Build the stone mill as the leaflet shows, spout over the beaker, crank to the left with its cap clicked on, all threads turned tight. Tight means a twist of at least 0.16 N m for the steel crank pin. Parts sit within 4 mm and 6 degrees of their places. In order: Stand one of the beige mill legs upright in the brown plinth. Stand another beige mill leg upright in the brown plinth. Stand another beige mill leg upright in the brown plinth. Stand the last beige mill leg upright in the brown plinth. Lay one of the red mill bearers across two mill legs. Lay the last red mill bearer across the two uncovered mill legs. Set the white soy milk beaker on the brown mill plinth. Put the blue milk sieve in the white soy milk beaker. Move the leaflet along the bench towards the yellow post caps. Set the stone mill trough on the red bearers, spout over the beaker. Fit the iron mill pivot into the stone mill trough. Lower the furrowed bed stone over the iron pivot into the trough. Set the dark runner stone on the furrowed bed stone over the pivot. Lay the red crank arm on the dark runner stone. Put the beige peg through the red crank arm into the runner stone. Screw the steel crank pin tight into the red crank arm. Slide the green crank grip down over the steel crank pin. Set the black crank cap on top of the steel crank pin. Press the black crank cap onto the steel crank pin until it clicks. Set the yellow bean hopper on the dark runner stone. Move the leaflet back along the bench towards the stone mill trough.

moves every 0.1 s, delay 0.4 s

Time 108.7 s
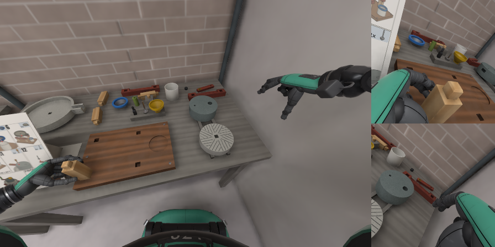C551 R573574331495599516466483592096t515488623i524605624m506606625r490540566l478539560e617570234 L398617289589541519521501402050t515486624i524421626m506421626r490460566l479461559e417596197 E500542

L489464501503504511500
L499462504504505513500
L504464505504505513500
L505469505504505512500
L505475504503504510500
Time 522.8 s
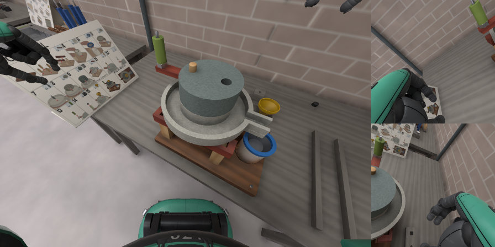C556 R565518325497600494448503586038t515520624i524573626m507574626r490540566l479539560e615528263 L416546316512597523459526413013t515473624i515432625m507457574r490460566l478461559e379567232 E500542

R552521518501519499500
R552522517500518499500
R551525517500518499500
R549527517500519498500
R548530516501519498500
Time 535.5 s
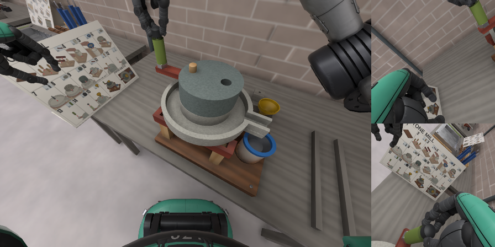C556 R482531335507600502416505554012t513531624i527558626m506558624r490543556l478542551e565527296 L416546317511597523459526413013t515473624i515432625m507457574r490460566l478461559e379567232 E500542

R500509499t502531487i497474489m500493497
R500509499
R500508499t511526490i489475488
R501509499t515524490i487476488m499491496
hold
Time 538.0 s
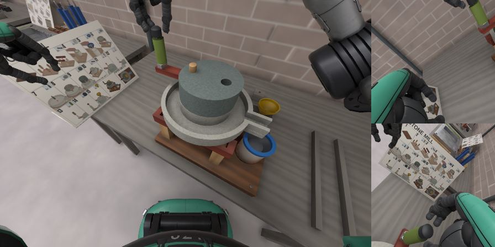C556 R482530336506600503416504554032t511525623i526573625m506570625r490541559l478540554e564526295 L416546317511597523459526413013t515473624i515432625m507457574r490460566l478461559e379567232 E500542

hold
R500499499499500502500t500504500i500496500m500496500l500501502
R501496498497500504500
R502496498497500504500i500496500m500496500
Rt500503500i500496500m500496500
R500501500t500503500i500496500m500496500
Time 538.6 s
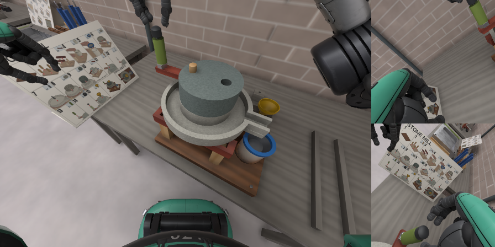C556 R482526336507600503416504554036t515522624i523573625m506572625r490540566l479538559e564525295 L416546317511597523459526413013t515473624i515432625m507457574r490460566l478461559e379567232 E500542

Rt500503500i500496500m500496500
Rt500503500i500496500m500496500
Rt500503500i500496500m500496500
R500501499t500503500i500496500m500496500
Rt500504500i500496500m500496500
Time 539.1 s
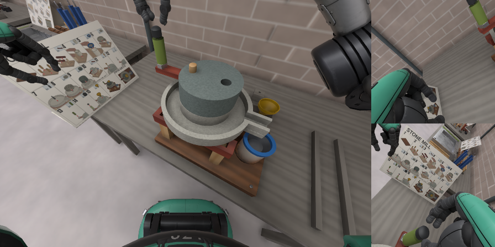C556 R482525335502600500416502554026t515526624i523567625m506567625r490540566l479539560e564526295 L416546317511597523459526413013t515473624i515432625m507457574r490460566l478461559e379567232 E500542

R500501500i500495500m500496500
R500501500t500504500i500495500m500496500
Rt500504500i500495500m500496500
Rt500504500i500495500m500496500
Rt500504500i500495500m500496500
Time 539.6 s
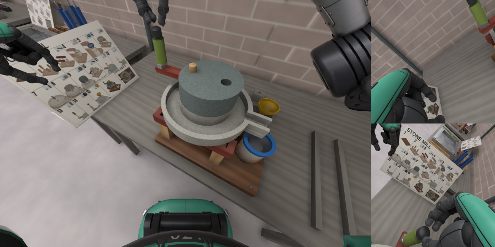C556 R482526335502600500416502554015t515531624i523561625m506560625r490540566l479539560e564526296 L416546317511597523459526413013t515473624i515432625m507457574r490460566l478461559e379567232 E500542

Rt500504500i500496500m500496500
Rt500504500i500497500m500496500
Rt500504500
Rt500504500
R500500500t500503499i499497499m500498499l500500499
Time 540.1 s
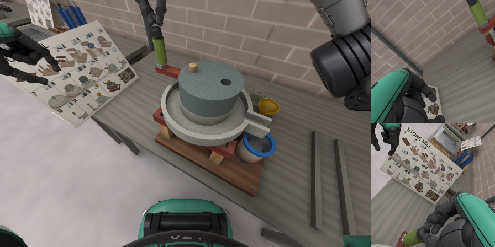C556 R482526335502600500416502554002t515537624i524553626m506554625r490540566l479539560e564526295 L416546317511597523459526413013t515473624i515432625m507457574r490460566l478461559e379567232 E500542

R501503500t501511496i498494497m500494497r500501498l500500498
R501505500t501512495r500500497l501500497
R502507499t500503499i500498499m500498499
R502509499m499499500r500500497l501501497
R502511500r500500497
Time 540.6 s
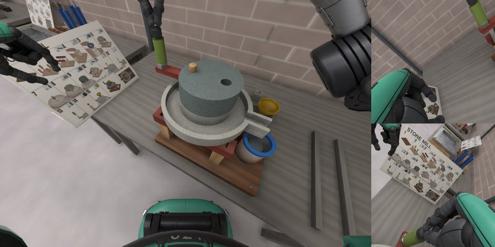C556 R482526335502600500416502554000t515541625i524551626m506551625r490540566l479539560e564526295 L416546317511597523459526413013t515473624i515432625m507457574r490460566l478461559e379567232 E500542

R502512500r500501498
R502513500t500504499r499501498l500500499
R502513501t501507498i499497499m500498499r499501500
R502514501t501515494i498493497m500494497r500501499l500500499
R502515501t502521491i497490496m499492495r500501498l500501498
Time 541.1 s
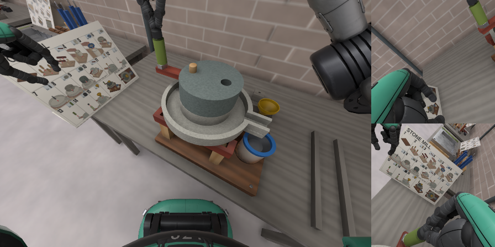C556 R482527335501600501416500554000t515541624i524550625m506549625r490540562l479540556e566528296 L416546317512597523459526413013t515473624i515432625m507457574r490460566l478461559e379567233 E500542

hold
Rt502519492i497491496r500501497l500501498
Rt503517493i497490497m501493497l500501498
Rt502511495i498493497m502496498
Rt501505498i499495498m502498499l501500500
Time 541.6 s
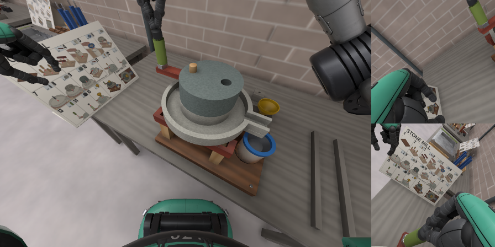C556 R482527335500600501416499554000t515543623i524549625m505548624r490542559l479541554e566528296 L416546317512597523459526413013t515473624i515432625m507457574r490460566l478461559e379567233 E500542

Rt501506498i499497499m500498499r500500502l501499502
Rt501509497
Rt501510496i498496498m499497498
Rt501511496m499496498
R503516501t501512496i498495498
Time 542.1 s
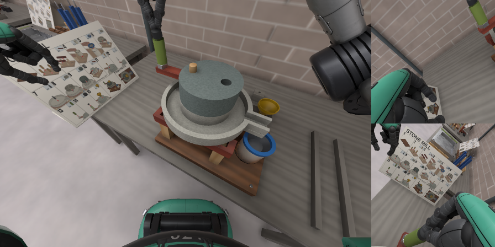C556 R482527335500600501416499554000t515542624i524549625m507548624r490542557l478542552e566528296 L416546317512597523459526413013t515473624i515432625m507457574r490460566l478461559e379567233 E500542

R503518501t501513495i498494497m500495497r499500499
R504519501t502514494i498493497m500495497l500500499
R505519500t502515494m500494497
R505520501t502515494i498492497r500500499
Rt502516493i497491496m499493496r500501499l500501499
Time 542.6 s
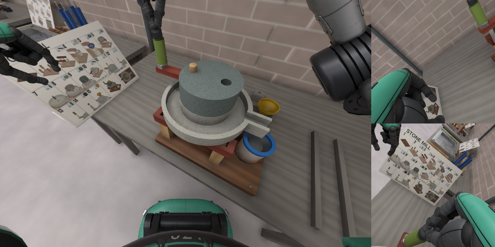C556 R482527335500600501416499554000t515543624i523549625m505548624r490542559l479541554e566528296 L416546317512597523459526413013t515473624i515432625m507457574r490460566l478461559e379567233 E500542

R504520501t502517493i497490496m499492496r500501498
Rt502517492l500501499
Rl500500499
hold
hold
Rt501509496i499494497m499497498r500501498l500501498
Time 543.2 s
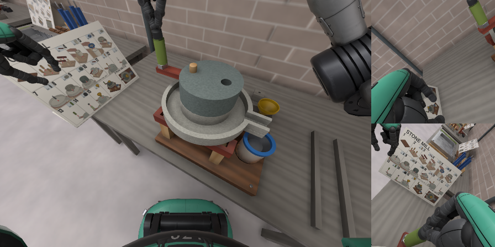C556 R482527335499600502416498554000t515544623i523550625m505548624r490543557l478542552e567529296 L416546317512597523459526413013t515473624i515432625m507457574r490460566l478461559e379567233 E500542

Rt499500499i500498499m500501500
Rt499499500i500499500r500501500l501500500
Rm500501501r500499503l501499503
Rr500498504l501498504
R503521501
Ri500499499r500499502l501499502
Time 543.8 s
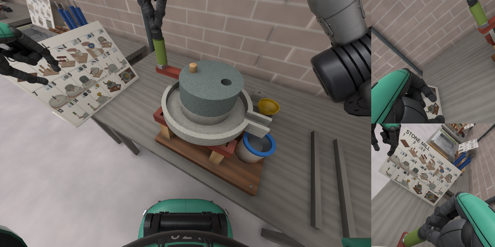C556 R482527335499600502416498554000t515543623i524550625m505549624r490544555l477543550e567529296 L416546317512597523459526413013t515473624i515432625m507457574r490460566l478461559e379567233 E500542

hold
Rr500500501
hold
Ri499498500
R504522501
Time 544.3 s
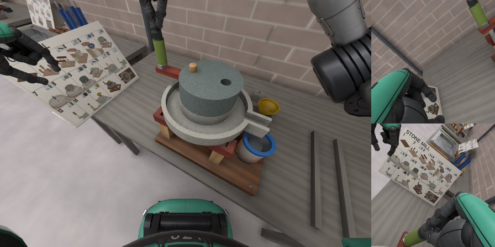C556 R483527335499600502416498554000t515542623i524550626m505549625r490542559l478540554e567529296 L416546317512597523459526413013t515473624i515432625m507457574r490460566l478461559e379567233 E500542

hold
R504522501
hold
R504522502i500498499
hold
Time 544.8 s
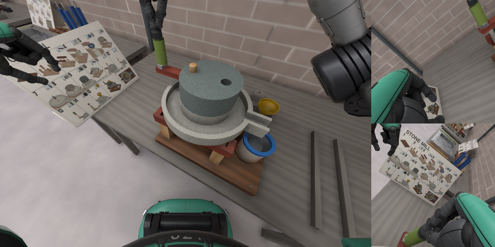C556 R483527335499600502416498554000t515542623i524550626m505549625r490542560l479540554e567529296 L416546317512597523459526413013t515473624i515432625m507457574r490460566l478461559e379567233 E500542

hold
Ri499497499
hold
R503521502497500495500t499500500i499499500m500502500r500500501l500500501
R501518504497500494500t499491501i501509501m500511501r500499503l500500502
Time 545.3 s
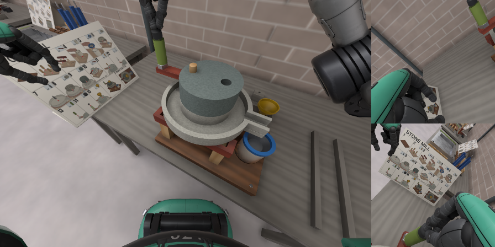C556 R483527335499600502416498554000t515542623i524551626m505549625r490542560l479540554e568529296 L416546317512597523459526413013t515473624i515432625m507457574r490460566l478461559e379567233 E500542

R500514505497500494500t499481501i501518500m501521501r500499505l500499504
R500510505t499479501i501518500m501519501l500499504
R499506504t500485500i501524498m501521501r500499503
R499501504500500499500i500524499m500510500
R499496502t501498500i500522500m500504500
R499491500501500501500i500504501m500499500
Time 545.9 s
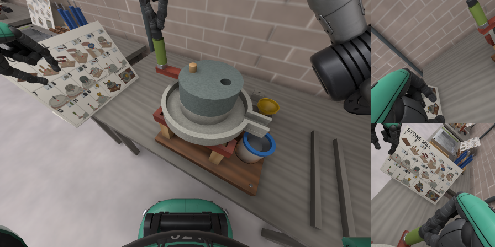C556 R483527335501600500416501554004t514535624i523552626m505556624r490541563l478540556e566528296 L416546317511597523459526413013t515473624i515432625m507457574r490460566l478461559e379567233 E500542

R499493498i500496502
R499497499500500501500
hold
R500501501i500498500
hold
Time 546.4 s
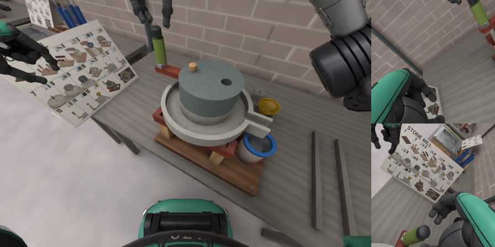C556 R482526335503600500416502554042t514520625i523580624m506574626r490540566l478539559e564526295 L416546316511597523459526413013t515473624i515432625m507457574r490460566l478461559e379567232 E500542

hold
hold
hold
hold
hold
R501501500
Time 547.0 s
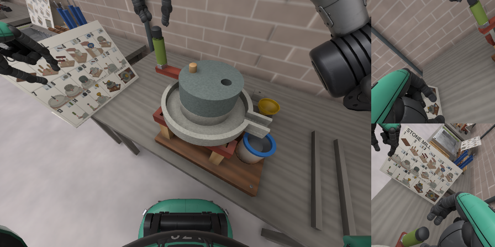C556 R482525335502600500416502554038t515520625i524573626m506574626r490540566l478539559e564526296 L416546317511597523459526413013t515473624i515432625m507457574r490460566l478461559e379567233 E500542

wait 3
R499506500
R499511500
R500514500
R500512500
R500508499
R500503499
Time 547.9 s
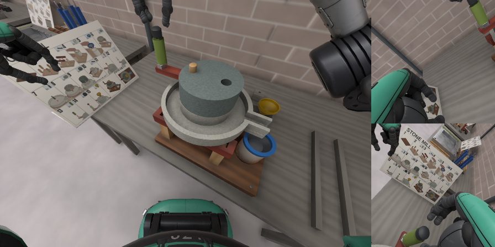C556 R482526335502600500416502554038t515520625i524573626m506574626r490540566l478539559e564527296 L416546317511597523459526413013t515473624i515432625m507457574r490460566l478461559e379567232 E500542

hold
hold
Rt500506500i500494500m500495500
hold
Ri500494500m500495500
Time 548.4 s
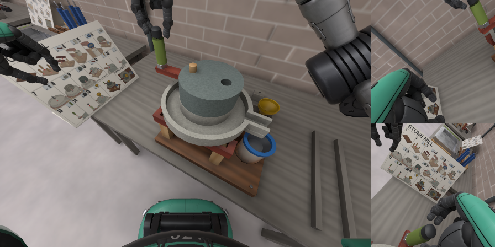C556 R482531335502600500416502554038t515520625i524573626m506574626r490540566l478539559e566530296 L416546317511597523459526413013t515473624i515432625m507457574r490460566l478461559e379567232 E500542

Rt500505500i500494500m500494500
Rt500505500i500494500m500495500
Rt500505500i500494500m500494500
Rt500505500i500494500m500494500
Rt500500499i500499500m500494500
Rt500503499i500497499m500499499
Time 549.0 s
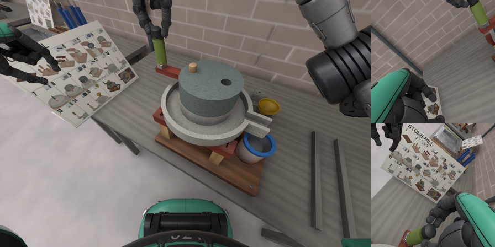C556 R482531335502600500416502554027t515526625i524567626m506568626r490540566l478539559e566530296 L416546317511597523459526413013t515473624i515432625m507457574r490460566l478461559e379567232 E500542

Rt501513496i499492497m500495497r500501499l501500499
Rt503524492i498487495m500492495r500500497l501500497
Rt503523493i498488496m500491496
Rr500500497
Rr500500497l501500498
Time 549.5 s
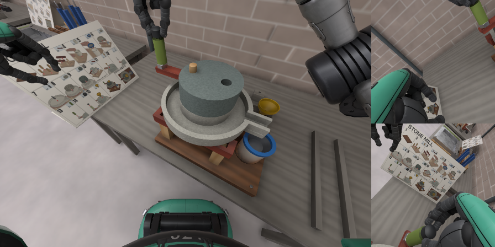C556 R482531335502600500416502554019t515528625i524562626m506561626r490540566l478539559e566530296 L416546317511597523459526413013t515473624i515432625m507457574r490460566l478461559e379567232 E500542

Rt503522493i497487496m499491496l501501498
Rt503522492r500500497l500501498
Rm499490496r500500497l500500498
Rt503523492i497486495l500500498
Rr500501498l500501498
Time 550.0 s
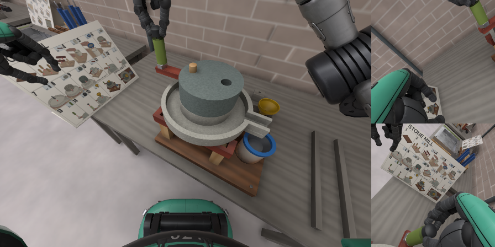C556 R482531335502600500416502554015t514531624i525561626m506561625r490540561l479539556e566530296 L416546317511597523459526413013t515473624i515432625m507457574r490460566l478461559e379567232 E500542

Rt503524491i497485494
R500499500m500490495r500501499l500501499
Rm500489495r499501499l500501499
Rt504525490
Rt504526490i497485494r499501499
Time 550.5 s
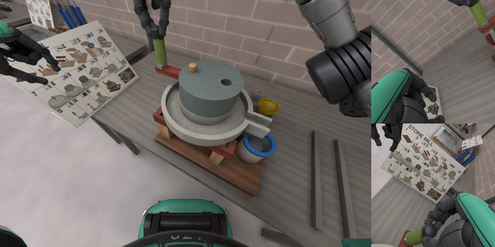C556 R482531335502600500416502554014t514532624i524562626m505561625r490540558l479540552e566530296 L416546317511597523459526413013t515473624i515432625m507457574r490460566l478461559e379567232 E500542

Ri497484494r500501499
Rt504527489
Rr500501499
R501499500
R501498500
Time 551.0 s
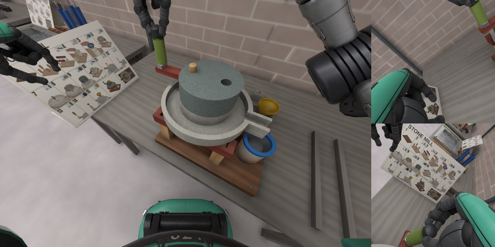C556 R482531335502600500416502554014t514532624i523561626m506560625r490542557l478542551e566530296 L416546317511597523459526413013t515473624i515432625m507457574r490460566l478461559e379567232 E500542

R501497500
R501497499
R501497499
R501497499
hold
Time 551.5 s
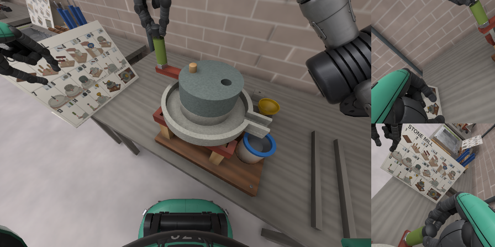C556 R482531335502600500416502554014t514532624i523562626m506560625r490543556l478542551e566530296 L416546317511597523459526413013t515473624i515432625m507457574r490460566l478461559e379567232 E500542

hold
R500499500
hold
hold
hold
R499492500
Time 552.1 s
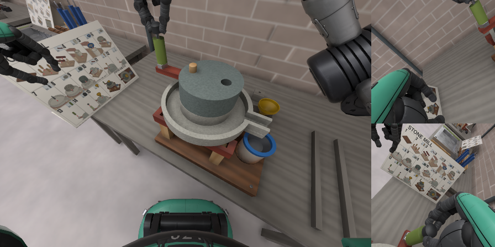C556 R482529335502600500416502554014t514532624i523562626m506560625r490543556l478542551e566529296 L416546317511597523459526413013t515473624i515432625m507457574r490460566l478461559e379567232 E500542

R499486500
R499487500
hold
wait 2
R500501500
R500503500499500501500
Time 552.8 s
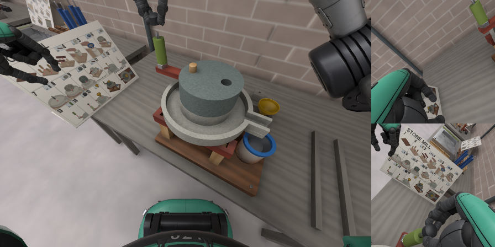C556 R482525335502600500416502554014t514532624i523562626m506560625r490543556l478542551e564526296 L416546317511597523459526413013t515473624i515432625m507457574r490460566l478461559e379567232 E500542

R501505500499500502500
R501506500499500502500
R501506499500500502500
R500506499499500502500
R501506500
R501506500
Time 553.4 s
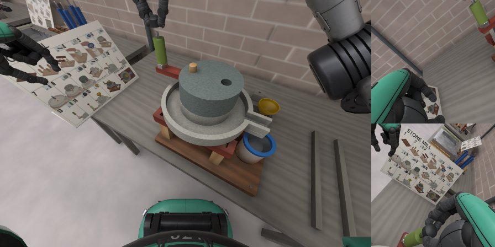C556 R482527335500600499416501554014t514532624i523562626m506560625r490543556l478542551e564528296 L416546317511597523459526413013t515473624i515432625m507457574r490460566l478461559e379567232 E500542

R500506500
R500506499
R500506499
hold
R500500500
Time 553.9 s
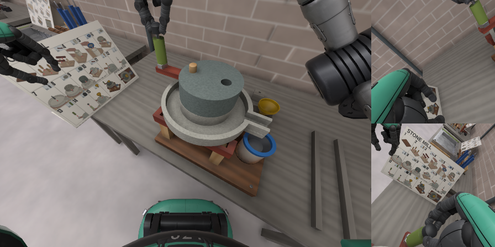C556 R482530335498600498416500554014t514532624i523562626m506560625r490543556l478542551e566531295 L416546317511597523459526413013t515473624i515432625m507457574r490460566l478461559e379567232 E500542

hold
hold
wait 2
Rt503526489i498482493r500501500
hold
R500501500
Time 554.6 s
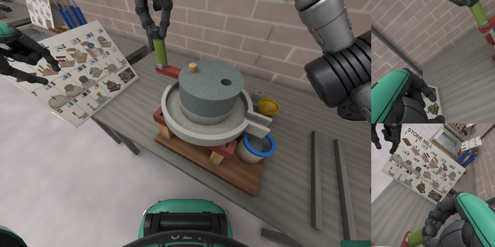C556 R482532335498600498416500554014t515532624i523562626m506560625r490543556l478542551e567532295 L416546317511597523459526413013t515473624i515432625m507457574r490460566l478461559e379567232 E500542

R500504499
R501506499
R501508499
R501509500500500500500t506525491i495484494m500488495
R501509500
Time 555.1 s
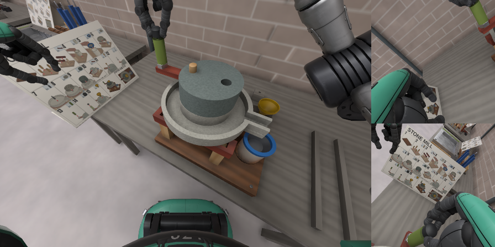C556 R482532335498600498416500554013t513532624i526560625m506560625r490543556l478542551e567532295 L416546317511597523459526413013t515473624i515432625m507457574r490460566l478461559e379567232 E500542

R501510500
hold
Rt505526490i496485495
R501510500
R501511500
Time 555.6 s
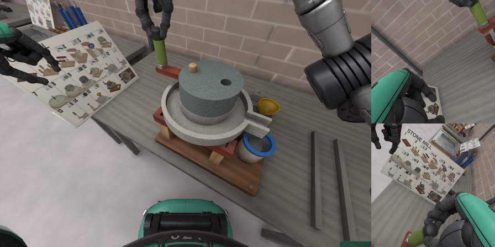C556 R482532335497600499416498554013t513533623i525561625m506561625r490543556l478542551e567533296 L416546317511597523459526413013t515473624i515432625m507457574r490460566l478461559e379567233 E500542

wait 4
R500504501499500500500t504519493i498489496m499491496
R501507501499500499500t501505499i499497499m500497499
R501507501t500499500i500501500m500501500
R501505500t500499500i500502500
R500503500t500498500i500502500m500502500
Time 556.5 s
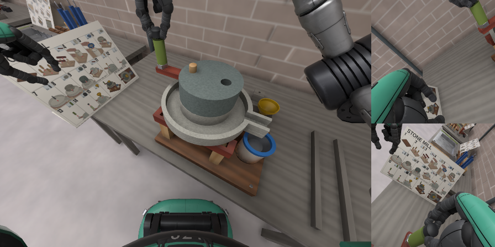C556 R482532335497600499416497554013t512533623i524561626m506561625r490543556l478542551e568533296 L416546317511597523459526413013t515473624i515432625m507457574r490460566l478461559e379567233 E500542

R500499500500500500500t500498500i500502500m500503500
R500493500t501494500i499507500m500507501r500499502l500499501
R500486500t502490501i499510500m501511501r500498503l501498503
R500482499t502492501i499507500m500507501r500496505l500498505
R500483499m500503500r500498506l500500504
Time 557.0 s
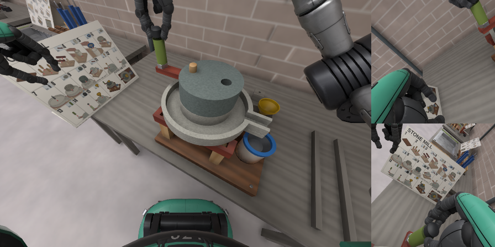C556 R482533334497600499416498554017t512531624i525564626m506563624r490543556l478542551e567533295 L416546317511597523459526413013t515473624i515432625m507457574r490460566l478461559e379567232 E500542

R500489500t501499500r500500504l500499503
Rr500501503l500500502
Rr500500502
Rr500500502l501500502
Rr500500502l501500502
